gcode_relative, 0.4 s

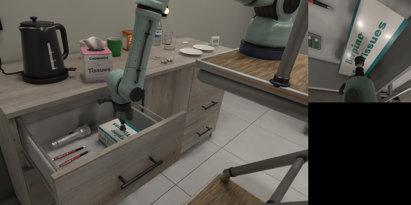R 522 411 100, -1 -5 -100, 59 -81 3, 40. Camera -45 849 602, 61 -64 -47, -70 -71 7

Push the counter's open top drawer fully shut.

G91 G1 X-1.3 Y18.2 Z54.7 A-13.0 B1.4 C9.5 S40.0
